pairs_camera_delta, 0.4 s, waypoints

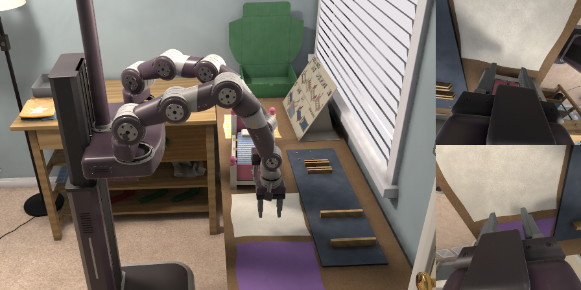R 178 232 1674, 3 86 50, 100 -3 0, 52. L 169 124 1812, 0 86 51, -100 2 -2, 50. Base. Camera 1876, -2 -86 -50

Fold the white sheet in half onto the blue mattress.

R: position x=+0 y=+2 z=+1 rotation rx=+0.0 ry=+0.5 rz=+0.3 grip=+3 | L: position x=+2 y=+19 z=+9 rotation rx=-0.3 ry=+0.2 rz=-0.3 | base forward=+0 left=+0 turn_left=+0.0
